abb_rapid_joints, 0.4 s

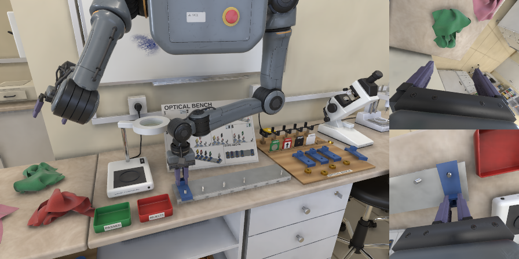R joints 2 7 -101 92 -10 -84 102, -27 93 46, 0 0 -100, -14 99 0, 18. L joints -41 17 33 129 14 -88 0, 191 592 257, 0 57 -82, -48 72 50, 94. Torso joints 578. Base. Camera -766 142 562, 91 -13 -39, -14 -99 -2
T_ROB_R: MoveAbsJ [2.5,6.8,-100.7,91.7,-9.7,-84.3,102.0], vmax, fine, tool0;
T_ROB_R: g_MoveTo 18.3;
T_ROB_L: MoveAbsJ [-41.2,16.9,33.2,128.9,13.9,-88.1,0.1], vmax, fine, tool0;
T_ROB_L: g_MoveTo 94.0;
Set_torso [577.6];
Set_base [0.0,0.0,0.0];

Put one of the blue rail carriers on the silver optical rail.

T_ROB_R: MoveAbsJ [2.5,6.8,-100.7,91.6,-9.7,-84.2,102.0], vmax, fine, tool0;
T_ROB_R: g_MoveTo 34.3;
T_ROB_L: MoveAbsJ [-41.2,16.9,33.2,128.9,13.8,-88.1,0.0], vmax, fine, tool0;
Set_base [-0.1,0.1,0.0];
